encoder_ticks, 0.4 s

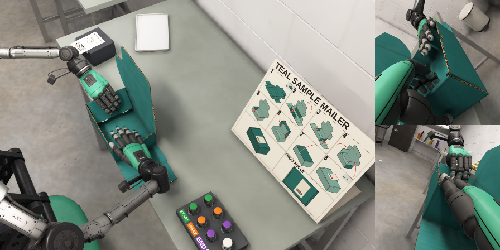R joints 31 38 -41 72 116 -74 -84, 419 -120 826, -20 48 -85, 9 88 48, 28, tips 51 105 74, 27 144 97, 4 153 102, -17 145 97, -40 123 84. L joints 23 42 -36 100 86 -51 -76, 459 94 861, 33 -24 -91, 0 97 -25, 52, tips 15 -14 124, 21 -82 126, 4 -81 125, -13 -81 121, -27 -83 109. Torso joints 316. Base. Camera 244 -849 1947, 30 53 -79, 86 -51 -1
2400,2475,1578,2864,3370,1201,1094,28,51,105,74,27,144,97,4,153,102,-17,145,97,-40,123,84,2307,2530,1638,3188,3024,1466,1188,52,15,-14,124,21,-82,126,4,-81,125,-13,-81,121,-27,-83,109,316,0,0,2048

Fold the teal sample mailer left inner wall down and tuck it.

2402,2470,1574,2853,3365,1201,1091,29,49,104,77,27,143,97,4,153,103,-17,145,97,-40,121,86,2268,2488,1691,3083,3188,1439,1020,52,15,-13,124,22,-80,126,4,-81,125,-13,-81,121,-27,-84,109,316,0,0,2048
